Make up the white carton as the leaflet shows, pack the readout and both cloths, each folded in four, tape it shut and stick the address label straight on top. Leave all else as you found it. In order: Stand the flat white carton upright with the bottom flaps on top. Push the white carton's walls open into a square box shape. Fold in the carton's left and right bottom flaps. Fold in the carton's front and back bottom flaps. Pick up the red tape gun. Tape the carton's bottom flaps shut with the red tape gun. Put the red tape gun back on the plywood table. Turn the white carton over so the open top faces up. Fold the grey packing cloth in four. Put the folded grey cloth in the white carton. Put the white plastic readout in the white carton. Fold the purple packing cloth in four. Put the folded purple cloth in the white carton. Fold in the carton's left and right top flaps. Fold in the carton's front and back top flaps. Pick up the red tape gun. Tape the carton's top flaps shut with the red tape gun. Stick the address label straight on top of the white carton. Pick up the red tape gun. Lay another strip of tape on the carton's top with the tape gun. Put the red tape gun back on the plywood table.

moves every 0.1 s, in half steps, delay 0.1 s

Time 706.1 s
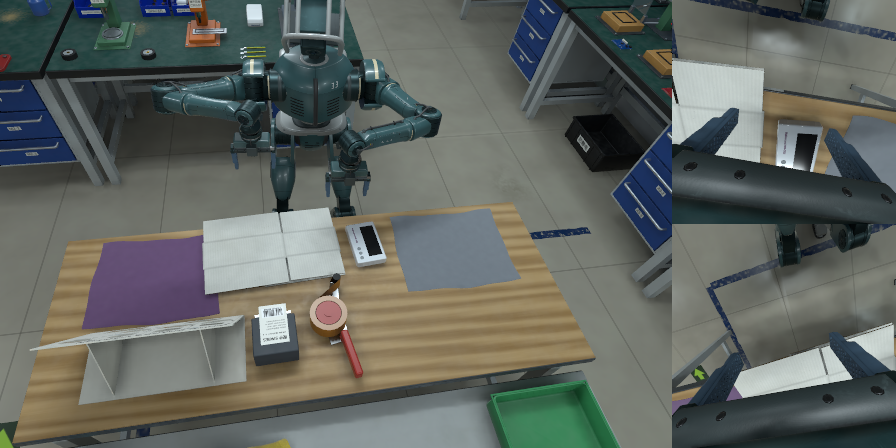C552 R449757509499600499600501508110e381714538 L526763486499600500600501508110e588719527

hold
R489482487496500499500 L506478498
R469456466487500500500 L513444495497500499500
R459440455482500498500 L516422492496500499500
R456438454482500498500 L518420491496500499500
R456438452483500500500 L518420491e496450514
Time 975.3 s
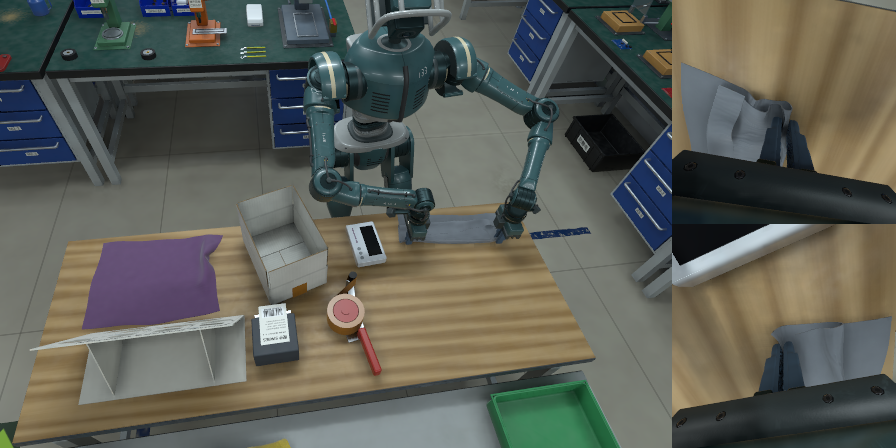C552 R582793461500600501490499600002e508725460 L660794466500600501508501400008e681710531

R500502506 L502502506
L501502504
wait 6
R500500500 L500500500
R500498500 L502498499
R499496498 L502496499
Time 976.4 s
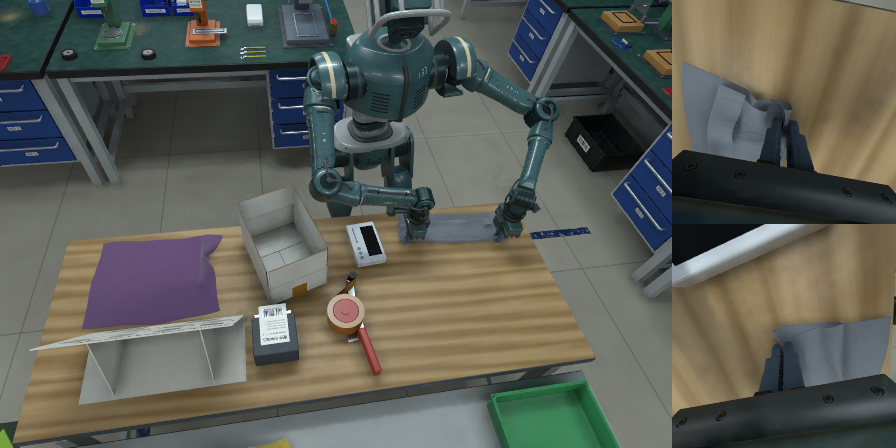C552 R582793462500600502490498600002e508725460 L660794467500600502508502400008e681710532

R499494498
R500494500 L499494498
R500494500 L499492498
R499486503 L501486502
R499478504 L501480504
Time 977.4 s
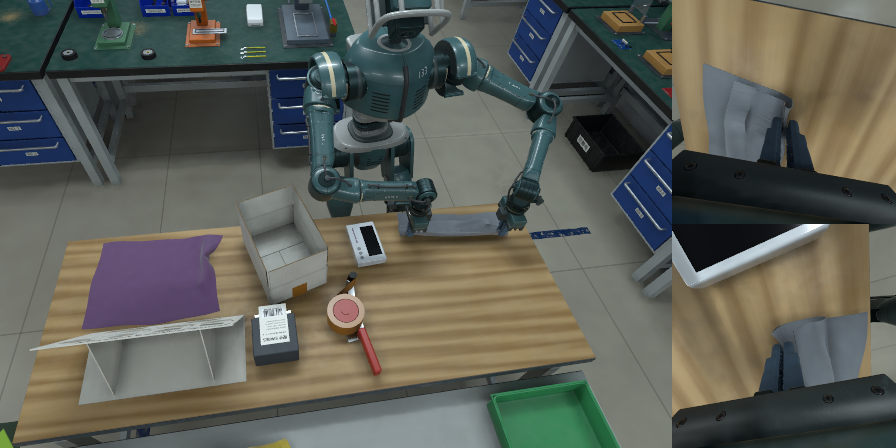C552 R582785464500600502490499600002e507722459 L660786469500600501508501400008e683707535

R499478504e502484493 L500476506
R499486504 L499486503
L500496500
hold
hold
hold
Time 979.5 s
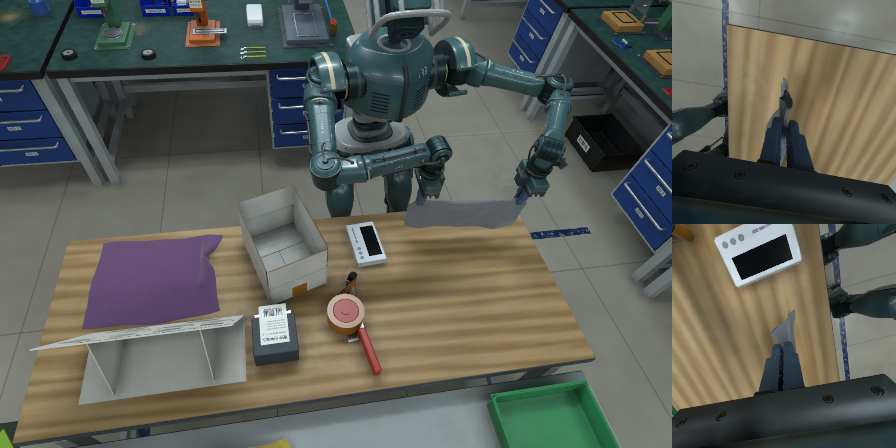C552 R582746465500600502490498599002e508704453 L659746470500600501508501400008e686693539

hold
hold
hold
hold
hold
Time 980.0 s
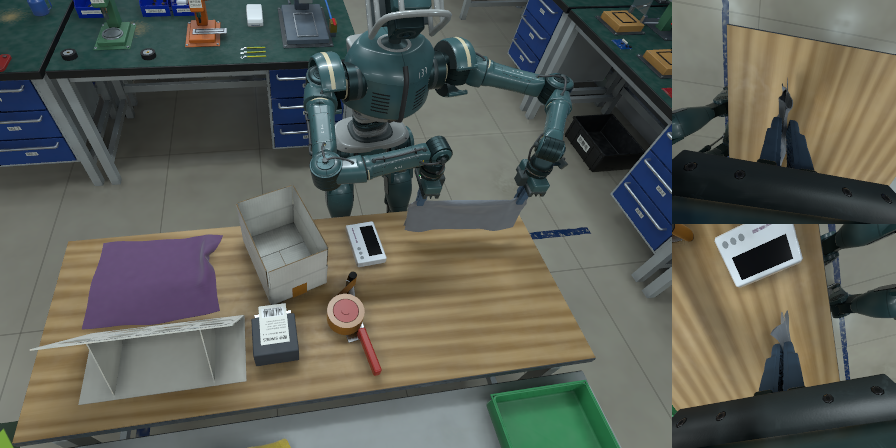C552 R582746465500600502490498599002e508704453 L660746470500600502508501400008e686692539

hold
hold
hold
hold
hold
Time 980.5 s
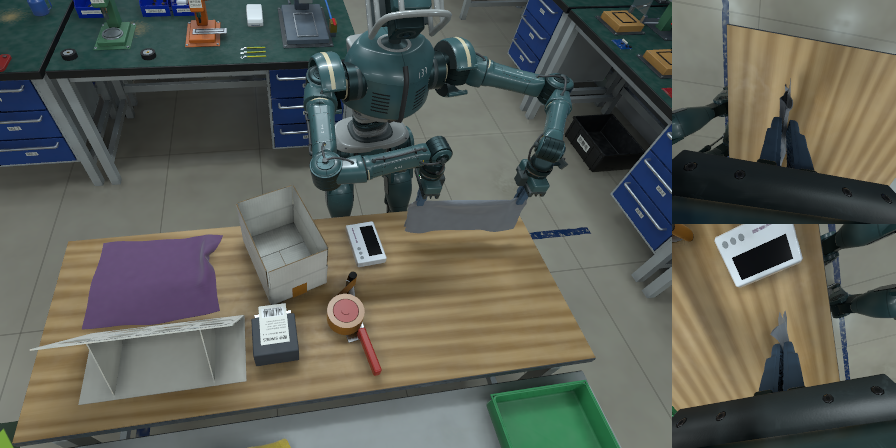C552 R582746465500600502490498599002e508704453 L659746470500600502508502400008e686692539

hold
hold
hold
hold
hold
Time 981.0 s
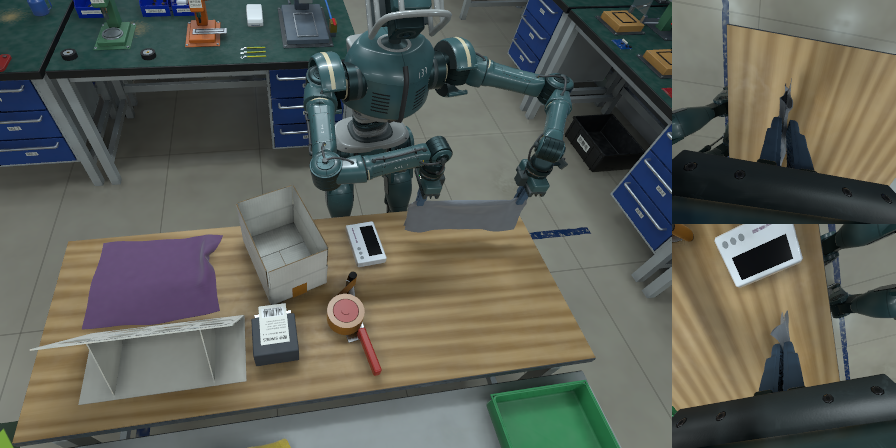C552 R582746465500600502490498599002e508704453 L659746470500600502508502400008e686692539

hold
hold
hold
hold
hold
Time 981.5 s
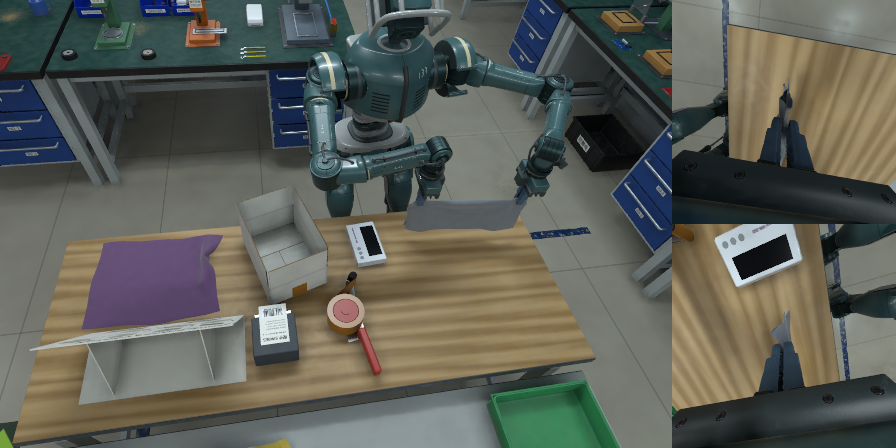C552 R582746464500600502490498599002e508704453 L659746470500600502508502400008e686692539

hold
hold
hold
hold
hold
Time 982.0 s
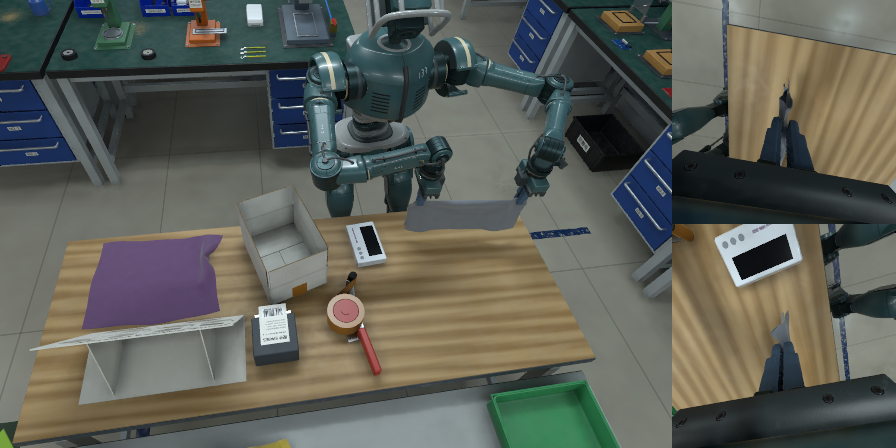C552 R582746464500600502490498599002e508704453 L659746470500600502508502400008e686692539

hold
R497508516 L499508515
R496514531 L498516530
R498516537 L499518539
R498516537 L498516537
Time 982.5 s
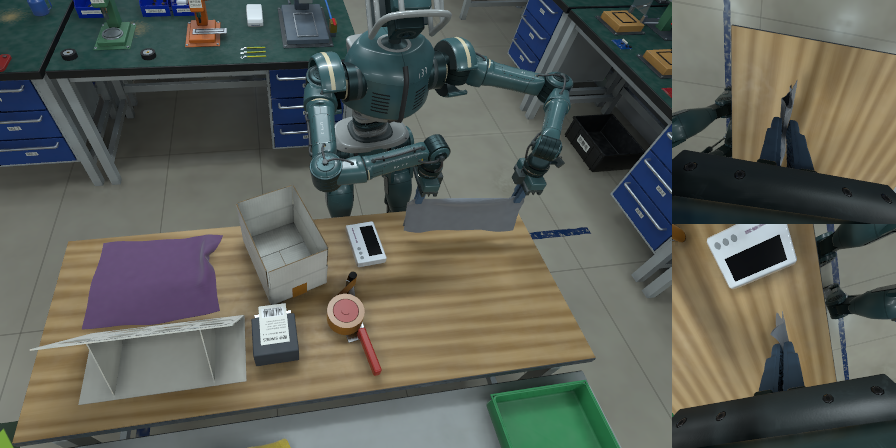C552 R581748469500600502490498599002e508705453 L659749474500600501508501400008e687693542

R496518537 L497516535
R496516537 L497516535
R498516537 L498516537
R499518532 L497518535
R499524515 L499524515
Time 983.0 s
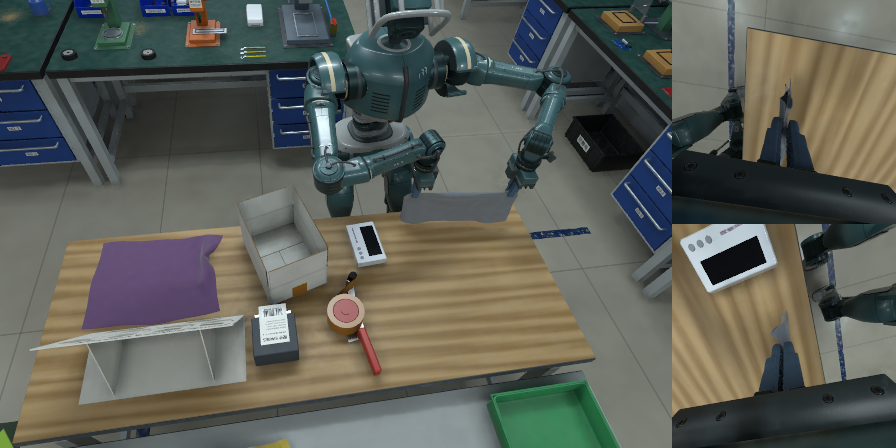C552 R581753479500600502490498600002e510709454 L658753484500600501508501400008e689694551

R499530498 L501530496
R500534487 L500534489
R500534487 L500534487
R500530483 L502530482
R500528477e494502500 L502528476
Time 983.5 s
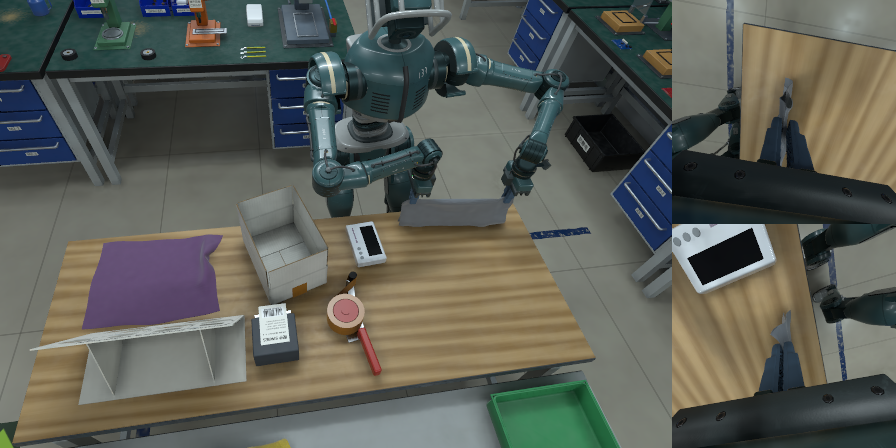C552 R581761478500600502490498599002e509713455 L658762483500600502508502400008e689696550

R501526474 L501526474e495504474
R501526474 L501526474
R501526474 L503524473
R501526474 L503526473
R501528472503500501500 L503528471503500501500
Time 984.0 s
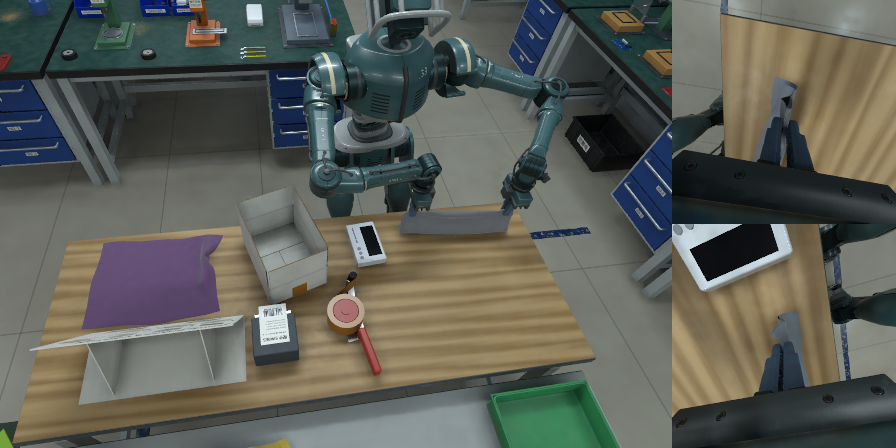C552 R581768471500600502490498600002e507715456 L659769476500600502508502400008e687699543

R502530470504500501500 L503530471504500501500
R502532470504500501500 L502530470504500501500
R500532470504500501500 L502530470504500501500
R503530471506500500500 L502530470506500500500
R503530471506500500500 L502532470
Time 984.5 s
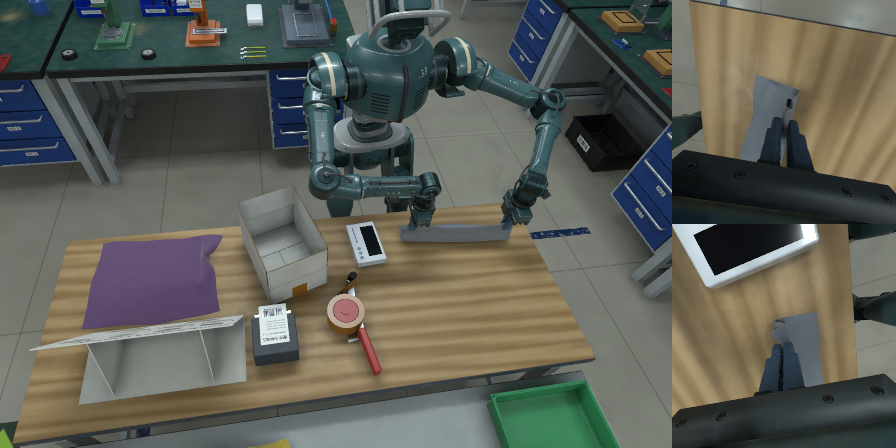C552 R582777462499600506490494599002e507718457 L660778467499600506508506401008e684703534

R502530470504500501500 L504530469504500499500
R500530470504500501500 L504530469506498500500
R501524474 L501524474
R502520476 L502520476
R501518478 L503518478
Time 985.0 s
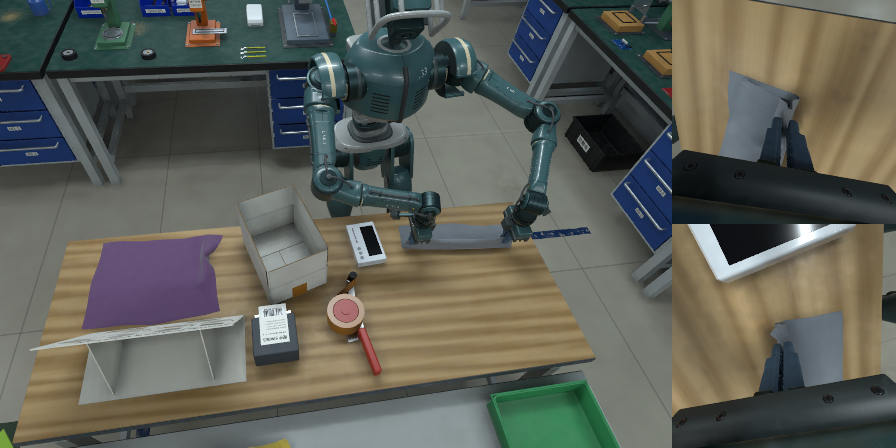C552 R582784454499599510490490599002e508720458 L660785459499599511508511401008e678707523

R501518478 L503518478
R501518478 L503518478
R501516478501500502500 L503516478
R502512480 L502512480
R500510483 L502510482
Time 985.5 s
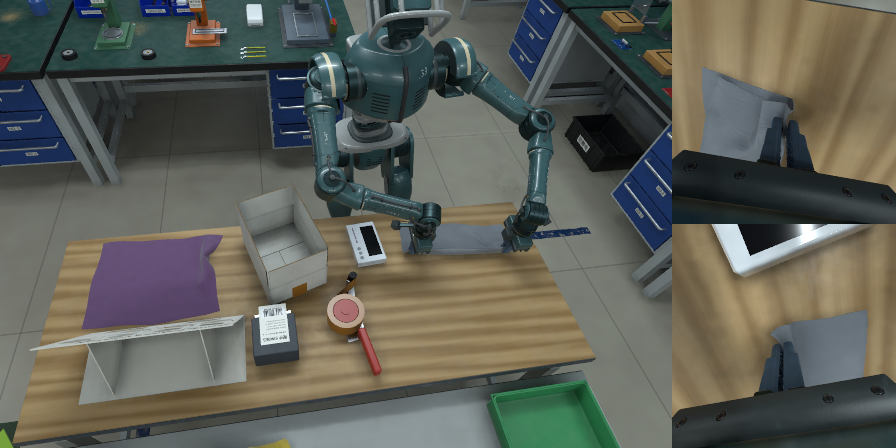C552 R583789448499599511490489599002e511722459 L661790453499599511508511401008e673710518

R501508485 L500508483
R501506485 L501506485
R500504489 L501504491
hold
hold
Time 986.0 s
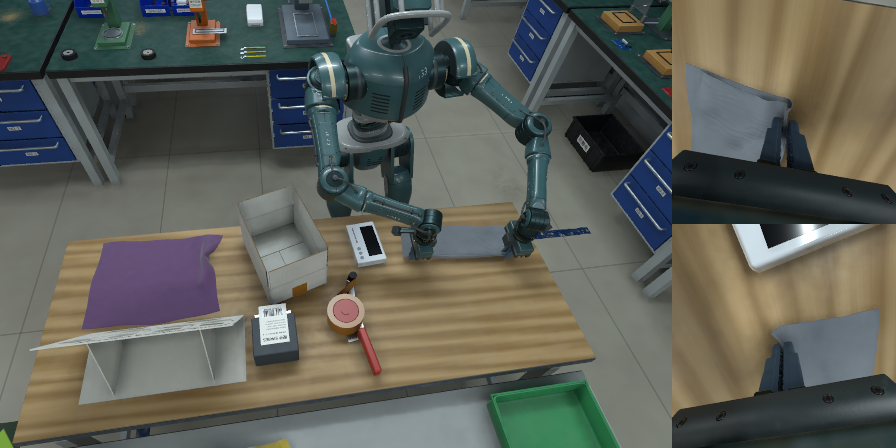C552 R583791445499599510490489599002e513722459 L661792450499599511508511401008e670712514

hold
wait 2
R499500498500500500528 L501500496500502500522
R500500494 L502500493
R501500491 L501500491
R502500493 L501500491
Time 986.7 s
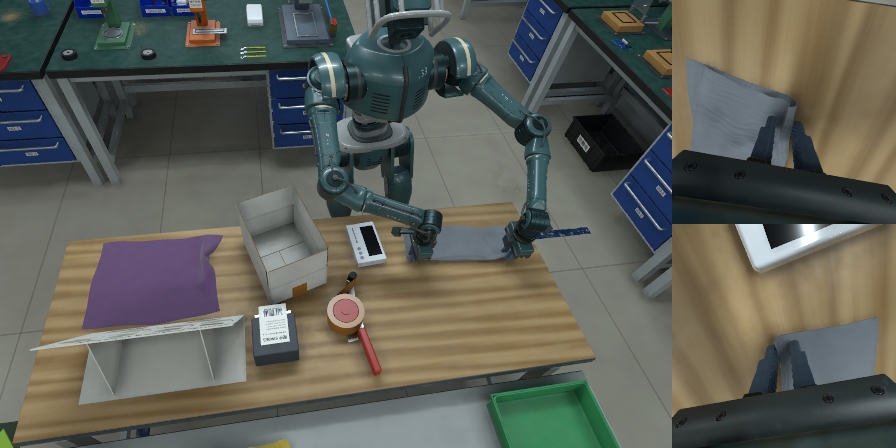C552 R583791444499599510490490599021e513722459 L661792449499599511508511401025e669712513

R502500493 L499500492
R502500493 L500500494
R502500493 L500500494
R502500493 L501498491
R500498489 L500498489
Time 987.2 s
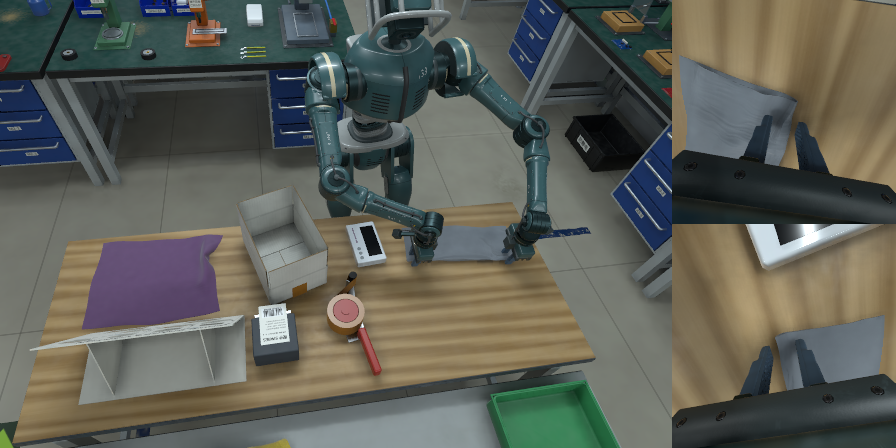C552 R583791442499599510490490599030e514722459 L661792447499599511507511401030e667712512

R501496485 L501496485
R500494483 L500496483
R500494483 L500494483
R500496483 L501496485
R501496485 L503496484
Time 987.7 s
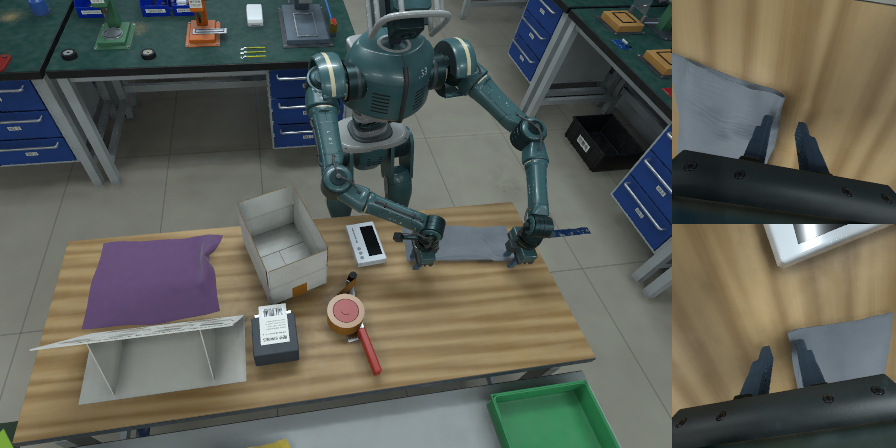C552 R584790438499599510490490599030e515721459 L662791442499599511508511401030e664712508

R501498491
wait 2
L500500500
hold
R504492505499496498500e497488497 L504490505497500499500
R508474512495488498500 L507474514496500499500
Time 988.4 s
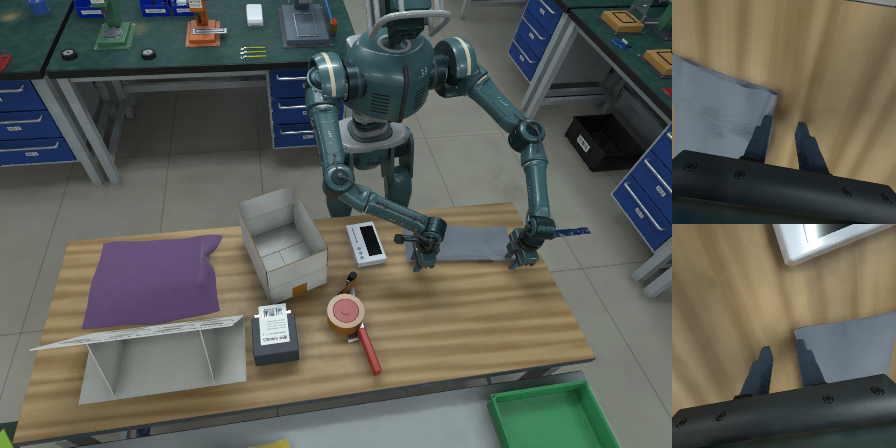C552 R584789436499599510490490599030e516720459 L662790441499599511508511401030e662712506

R512460517491480499500 L512462521494498500500
R513458519491478499500 L513458525491498499500
R513460519491480499500 L512458523491500499500
R512460517491480499500 L510460522494500500500
R517466519495476498520 L511462524494500502500
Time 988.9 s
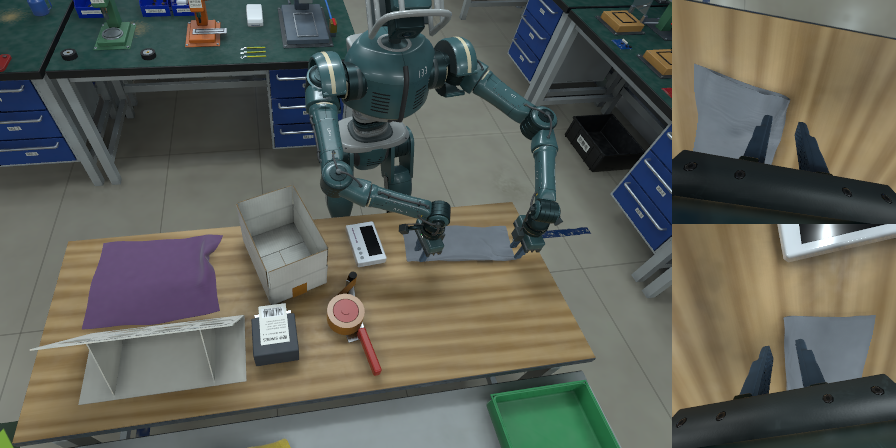C552 R587780440499600503474497596030e515715457 L665781446500600504508504400030e673706516

R526478519499470498500 L513466525498500505500
R529490517500466500500 L516470526500500506500
R529492517500466500500 L515472524500500506500
R527492518500468500500 L513472525498500507500
R529490517500466500500 L514470527499500509500
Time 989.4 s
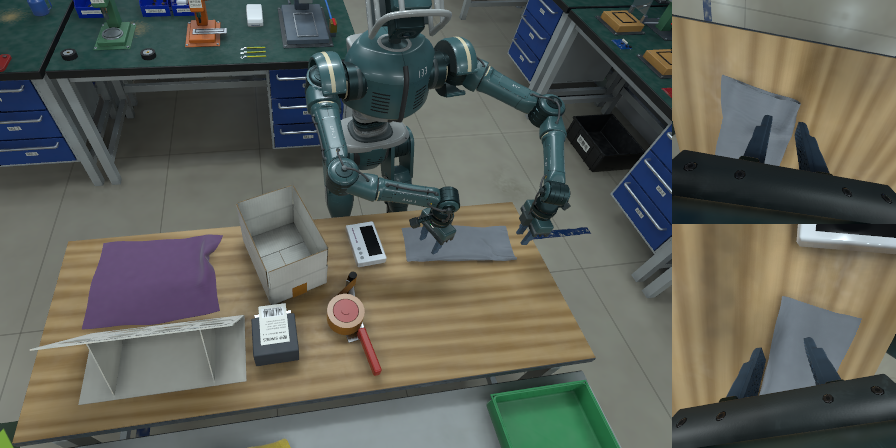C552 R594774446500600500448500585050e519712457 L668771453496600501508501400030e680702526

R529490517502466499500 L514470527501500508500
R532490518502466499500 L513472525500500506500
R529492517500466500500 L513472525500500506500
R529492517500466500500 L513472525500500506500
R529490517500468500500 L513472525498500507500
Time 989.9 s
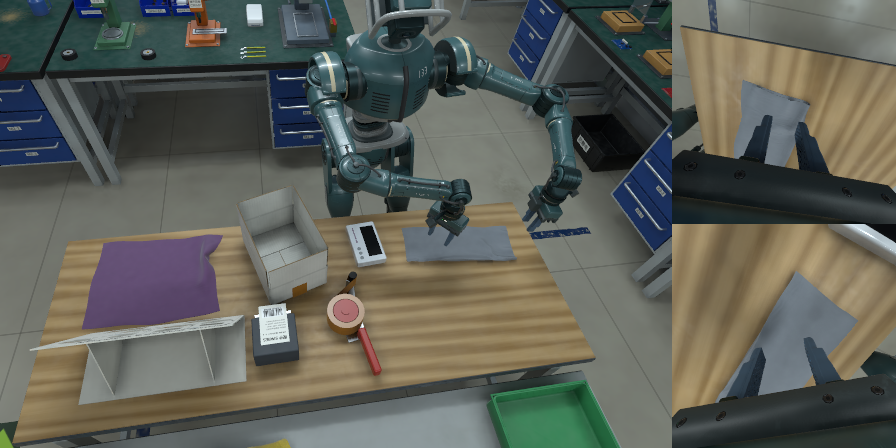C552 R602772451500600500423500564050e527711459 L672763461489599500508501400030e684699535

R529490517500468500500 L516470526498500507500
R529492517502466499500e528486507 L516470526500500506500
R529492517502466499500 L513472525500500506500
R529490517500466500500 L513472525500500506500
R529490517500468500500 L513470525498500507500
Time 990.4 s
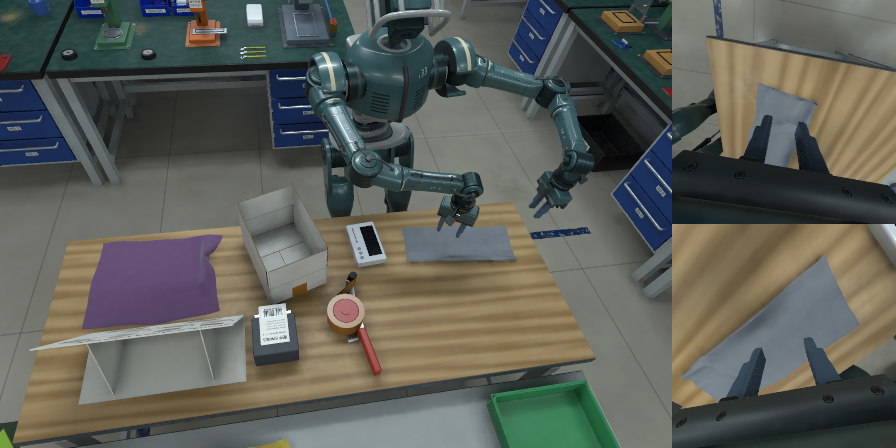C552 R610769456500600500406500535050e535708461 L676755468483599499508500400030e687696543

R530490519500466500500 L515470524498500507500
R529492517500466500500 L513472525501500508500
R529492517502468499500 L513472525501500508500
R529492517502468499500 L514472527500500506500
R522492514500474500500 L511478519499500504500
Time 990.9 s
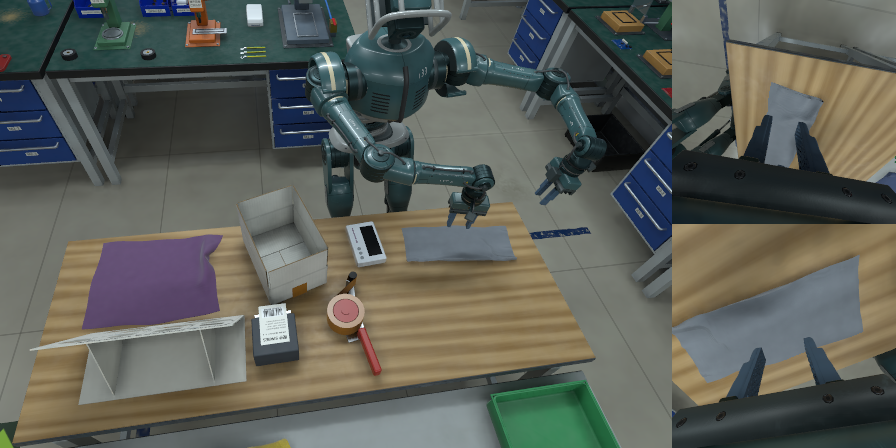C552 R618767461499600500400499504050e543706465 L680747475476597498508500400030e689694551

R509496507 L505490509
R502500499499498498500
hold
R500500500 L500500500
R503510501500500500514
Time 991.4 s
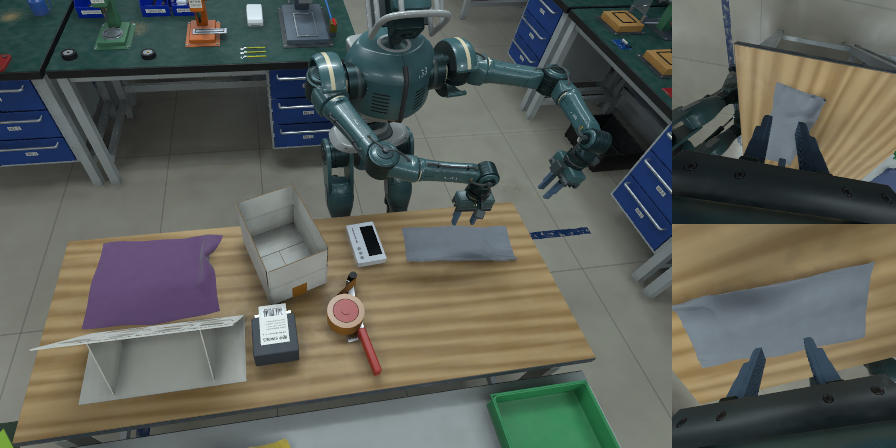C552 R621766462500600500400500492050e546706467 L681744477474597498508500400030e689693553

R506528498
R509542497
R509546497500498500500
R509546497
R509544497500498500500
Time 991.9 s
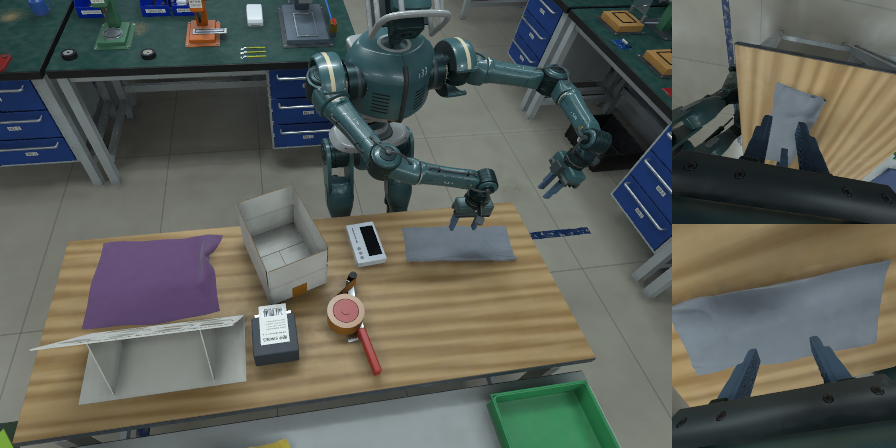C552 R623774462500600500400500492064e548710470 L681744477474597498508500400030e689693553

R509544497
R509544497
R508534497
R504516499
hold
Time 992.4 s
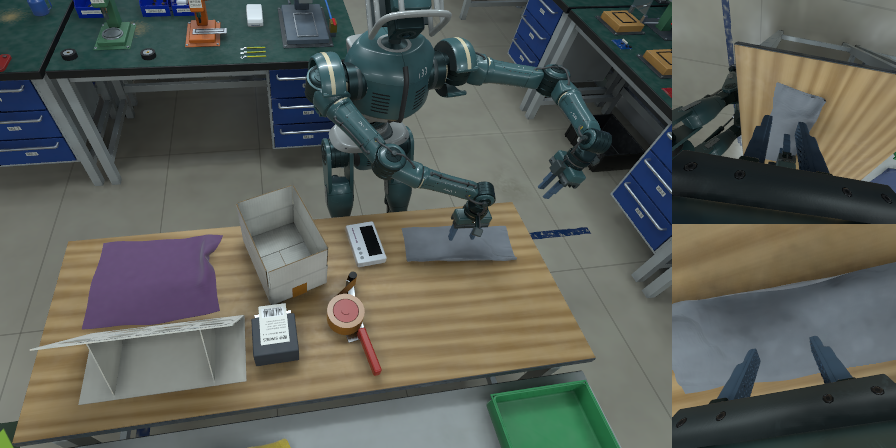C552 R625785461500600500400500491064e553715476 L681744477474597498508500400030e689693553

hold
R502510499500504500500
R503520501500508500500
R503520501500508500500
R500514500500506500500e501514510
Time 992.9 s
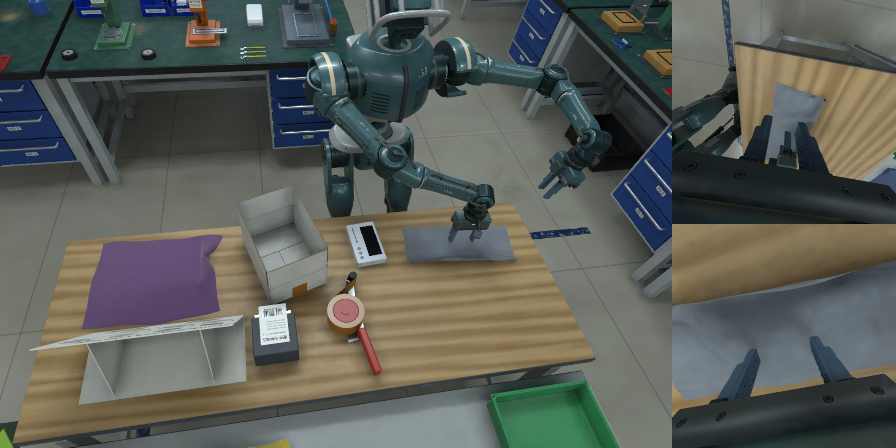C552 R626788461500600500400500494064e554716477 L681744477474597498508500400030e689693553

Re498512505
hold
hold
hold
L500502500
R500498500e496504495 L500510500e501502502
